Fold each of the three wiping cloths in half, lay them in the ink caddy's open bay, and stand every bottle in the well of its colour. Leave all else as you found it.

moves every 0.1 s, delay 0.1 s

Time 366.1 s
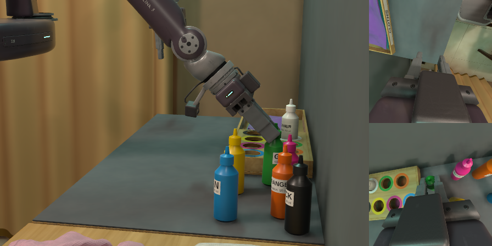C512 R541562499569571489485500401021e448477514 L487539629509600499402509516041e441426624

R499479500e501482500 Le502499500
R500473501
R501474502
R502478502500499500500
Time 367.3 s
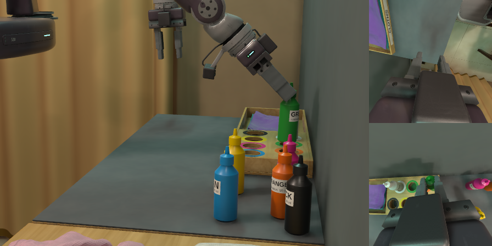C512 R551545517570571497495500400021e451468522 L487539629508600499402509516041e441426624

R503498513500498500500
R504499518500497500500
R505501524501496499500
R505503526501495499500
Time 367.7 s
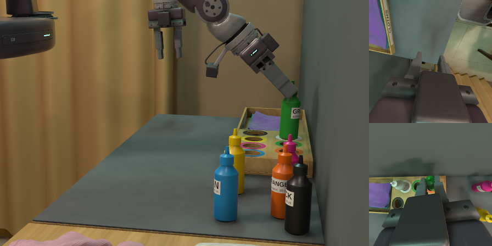C512 R552545524570571499499500400021e452469525 L487539629509600499402509516041e441426624

R505505526500495500500
R504508524500496500500
R503509523500496500500
R502507518500497499500
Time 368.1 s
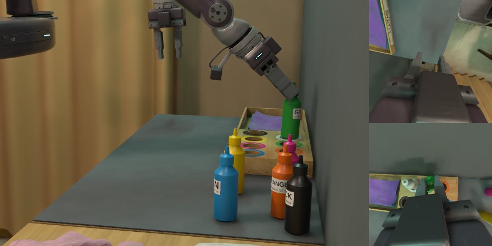C512 R555548535570571504506501400021e453474529 L487539629509600499402509516041e441426624

R500506512500498499500
R499502506
hold
hold
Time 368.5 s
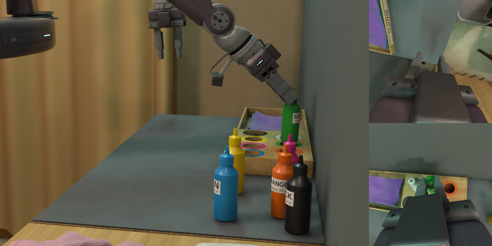C512 R556551541570571506509500400021e454477532 L487539629509600498402509516041e441426624

hold
R499500499
R499501499
R498502499
R498503499
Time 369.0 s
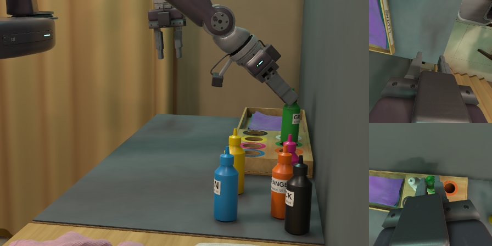C512 R556552541570571507509500400021e454478532 L487539629509600498402509516041e441426624

R498506500
R499508500
R498509500
R498509499
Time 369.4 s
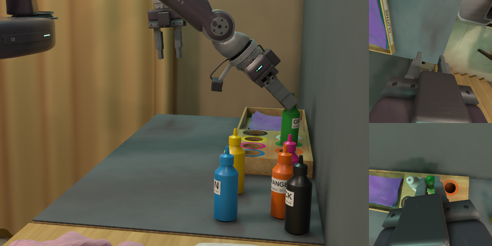C512 R556554541570571507509500400021e455480532 L487539629509600498402509516041e441426624

R498509499
R499506499
R499505500
R499503500
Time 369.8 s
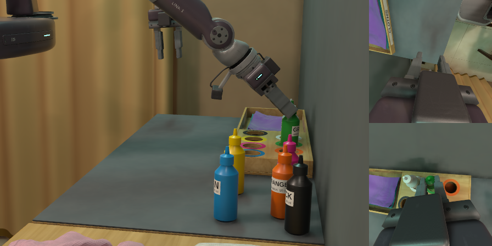C512 R556559541570571507509500400021e455483532 L487539629509600498402509516041e441426624

hold
R498499500
hold
hold
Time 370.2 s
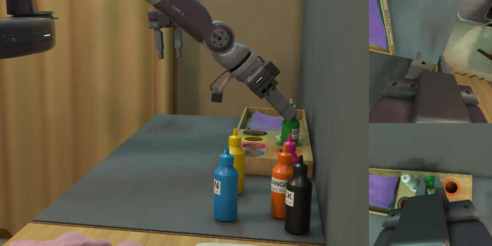C512 R556560541570571507509500400021e455484532 L487539629509600498402509516041e441426624

R499499499500500500521
hold
R499498499
hold
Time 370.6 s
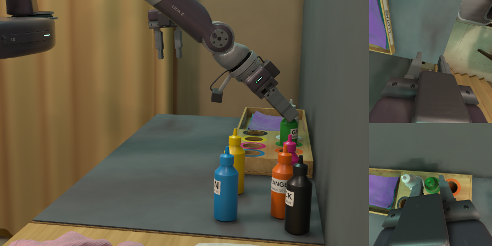C512 R556560541570571506509500400042e455485532 L487539629509600498402509516041e441426624

hold
R498499500
hold
hold
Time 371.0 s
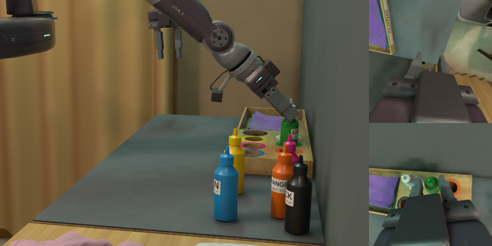C512 R556560541570571506509500400042e455484532 L487539629509600498402509516041e441426624

hold
R497491499
R495483499
R494475500
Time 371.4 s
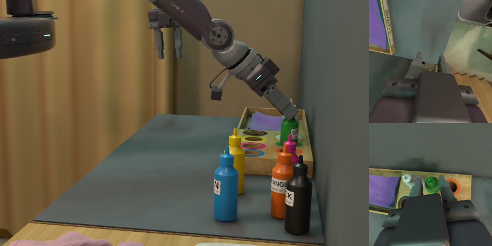C512 R556558541571570506509500400042e455483532 L487539629508600498402509516041e441426624

R493472499
R492477497
R493484493500501501500
R492490483500503501500
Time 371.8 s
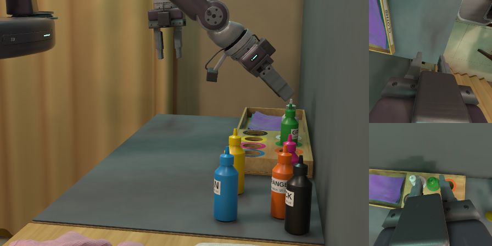C512 R553548540571571506509500400042e453473532 L487539629508600498402509516041e441426624

R491493472500505500500
R489494460500506500500
R488494452500508500500
R487496447500509500500
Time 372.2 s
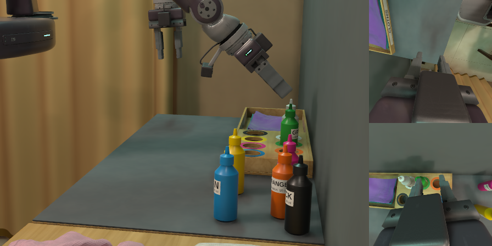C512 R549545527571571501501500400042e450467527 L487539629508600498402509516041e441426624

R488497444500509500500
R489497445500509500500
R489498447500509500500
R489500447500509500500
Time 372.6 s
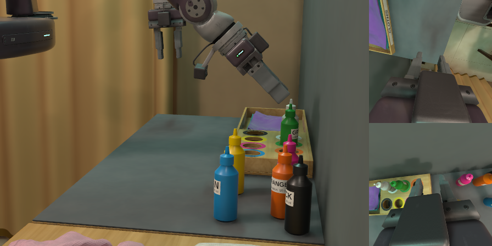C512 R545544504570571491487500401042e448464518 L487539629508600498402509516041e441426624

R489501446500509500500
R489502444500509500500
R489503443500510500500
R489504446500510500500
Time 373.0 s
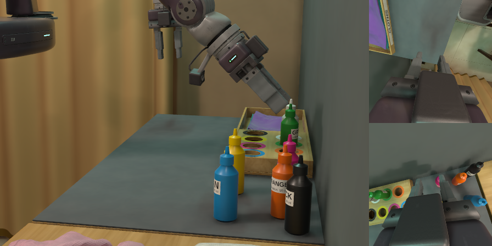C512 R542545484569571483476501403042e446465508 L487539629509600498402509516041e441426624

R490505451500509500500
R491505460500507500500
R492506470499505500500
R495507483
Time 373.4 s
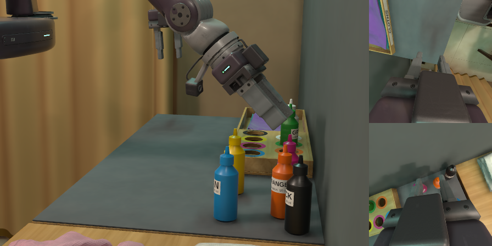C512 R538548462566571475463501407042e446468499 L487539629509600499402509516041e441426624

R498509492
R500513497
R501517499
R502520499
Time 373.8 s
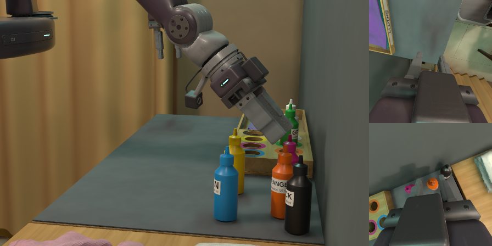C512 R538553459565571473462500408042e447473497 L487539629509600499402509516041e441426624

R503522499
R502517500
R501511500
R500504500
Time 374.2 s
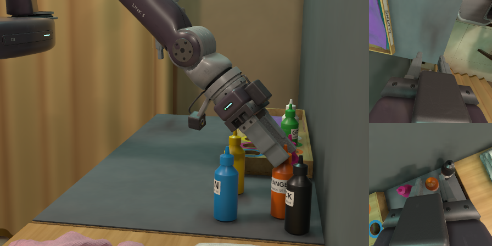C512 R539561458565571473462500408042e448481496 L487539629509600499402509516041e441426624

hold
hold
R499499501500500500494
hold
hold
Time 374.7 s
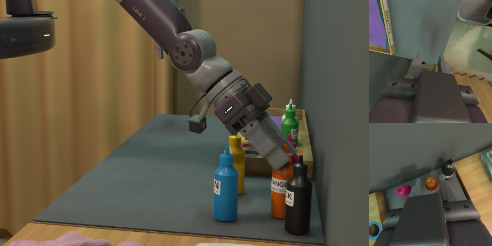C512 R540562458565571473462500408041e449482496 L487539629509600499402509516041e441426624

R498499500500500500494
hold
R499499500500500500494
hold
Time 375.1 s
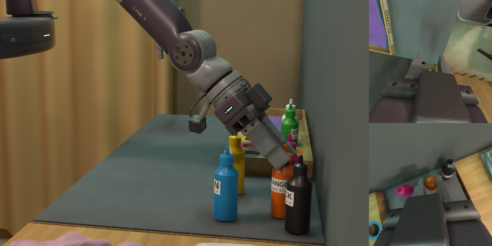C512 R539562458565571473462500408030e449482496 L487539629509600499402509516041e441426624

R499500500500500500494
hold
R499501500500500500494
hold
hold
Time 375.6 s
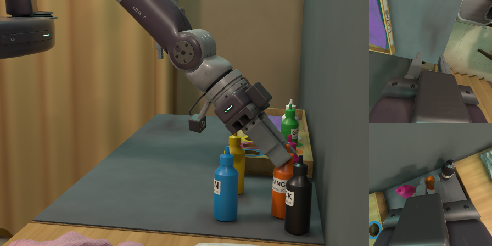C512 R539562458565571473462500408021e449482496 L487539629509600499402509516041e441426624

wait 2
R499492500
R499483500
R500470500
R499464501
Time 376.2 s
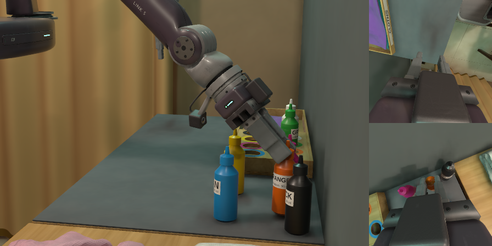C512 R540559458565571473462500408021e448479497 L487539629508600499402509516041e441426624

R499461501
R499464501
R500466501
R501468503
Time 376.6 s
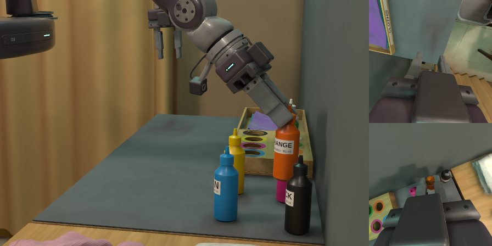C512 R539544459565571473462500408021e447468497 L487539629509600499402509516041e441426624

R503467514500497500500
R505467528500495500500
R508473539500494500500
R510482546500492499500
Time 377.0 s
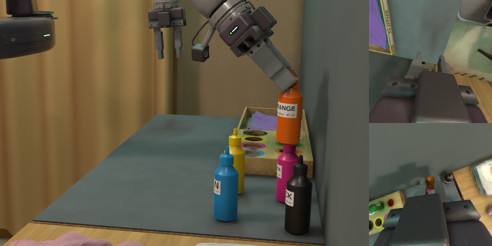C512 R541531465566571476465500406021e445458501 L487539629508600499402509516041e441426624

R510493548501491499500
R510501548501492500500
R510506547500492500500
R509509547500492500500
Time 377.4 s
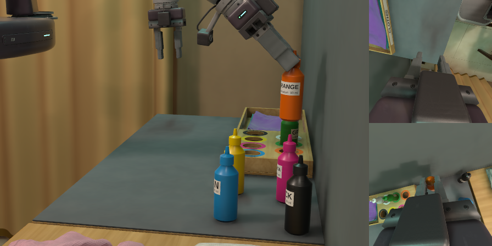C512 R545527482568571483475501403021e445455509 L487539629508600499402509516041e441426624

R509511547500492500500
R508515547500492500500
R508520546500492499500
R507523544500492499500
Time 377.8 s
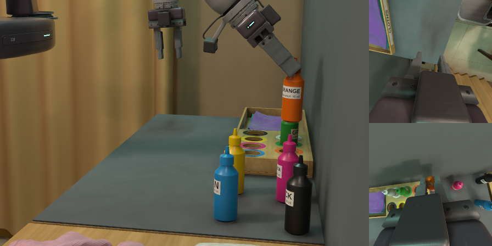C512 R550533505570571491488500401021e449459517 L487539629509600499402509516041e441426624

R506524537501493499500
R504525530501495500500
R502524522500496500500
R500521515500497500500
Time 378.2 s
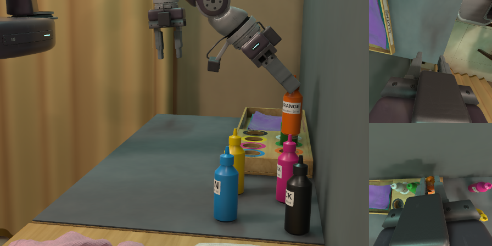C512 R553543521570571499497501400021e452467523 L487539629509600499402509516041e441426624

R499516508
R498510503
R499504501
hold
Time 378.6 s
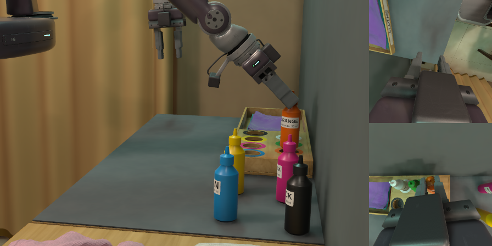C512 R553551525570571501500501400021e454473525 L487539629509600499402509516041e441426624

hold
hold
R498499499
R499501499
R499502499
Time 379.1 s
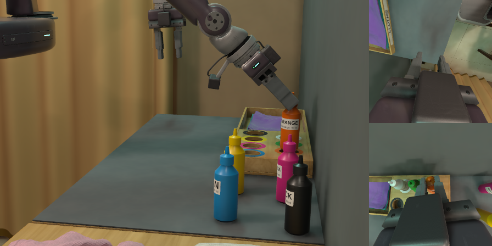C512 R554551525570571501500501400021e454474525 L487539629509600498402509516041e441426624

R499504500
R498506500
R498508500
R498509500
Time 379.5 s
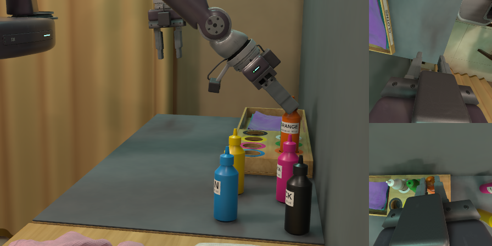C512 R554554525570571500500501400021e454475525 L487539629509600499402509516041e441426624

R498509500
R499508500
R499505499
R498504499
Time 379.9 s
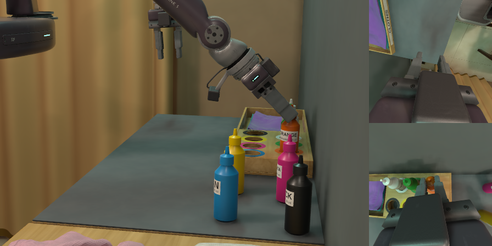C512 R554558525570571500500501400021e455479525 L487539629509600499402509516041e441426624

R498503500
R499501500
hold
hold
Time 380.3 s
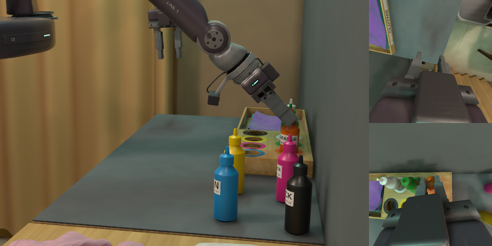C512 R553560525570571500500501400021e455480525 L487539629509600498402509516041e441426624

R499499500500500499521
hold
R498498500
hold
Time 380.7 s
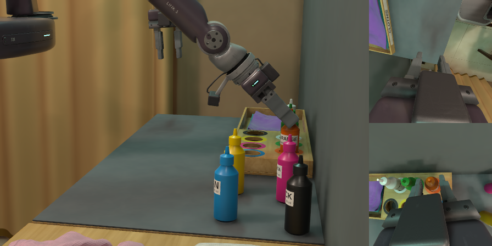C512 R554560525571571500500501400042e455480525 L487539629509600498402509516041e441426624

hold
hold
R499499499
R499498499
R497491500e498496500
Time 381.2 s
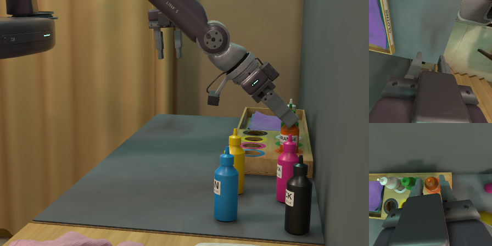C512 R553560525571571500500501400042e455480525 L487539629509600498402509516041e441426624

R495484500e494490500
R492476500e494481500 Le501502500
R492472500
R493477498
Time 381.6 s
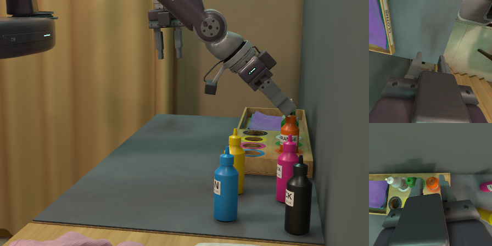C512 R551552525571570500500501400042e453475525 L487539629508600498402509516041e441426624

R495485493
R496490482500503501500
R495492470500505500500
R493494459500507500500
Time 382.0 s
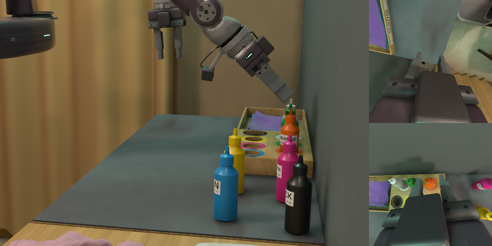C512 R550546520571571498497501400042e450468524 L487539629508600498402509516041e441426624

R491495451500508500500
R490496446500509500500
R490496444500510500500
R491497446500509500500
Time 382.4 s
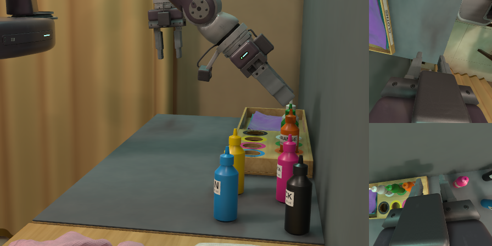C512 R547545500570571490485501401042e449466516 L487539629509600498402509516041e441426624

R491499448500509500500
R491500448500509500500
R491501446500509500500
R491502445499509500500
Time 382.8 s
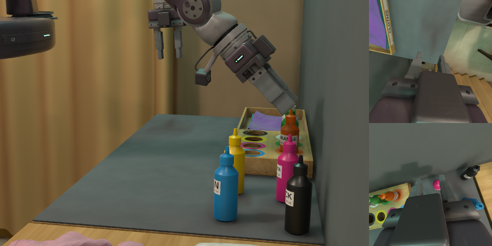C512 R544545477568571481472501404042e448467506 L487539629509600498402509516041e441426624

R492502444499509500500
R492504447500509500500
R494505451500508500500
R495505461499506500500
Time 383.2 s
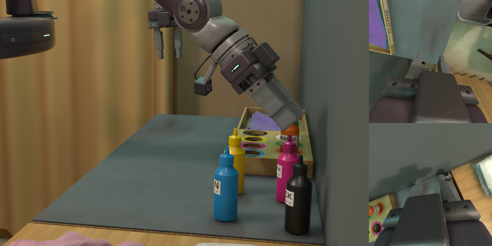C512 R541547454565571473460501408042e447472496 L487539629509600499402509516041e441426624

R497506471499505500500
R499507484
R501509494
R502512498
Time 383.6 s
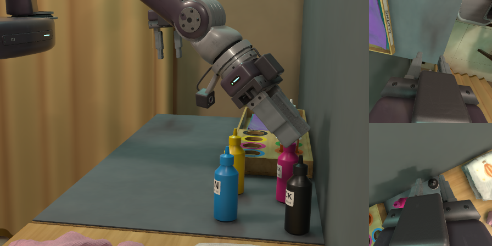C512 R541550444563572469455500411042e448479491 L487539629509600499402509516041e441426624

R502517499
R502520499
R502521499
R501517500
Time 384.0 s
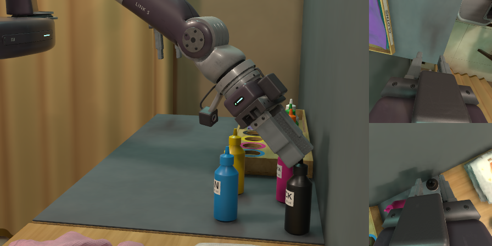C512 R542558443563572469455500411042e449488490 L487539629509600499402509516041e441426624

R500511501
R499504501
R499501501
hold
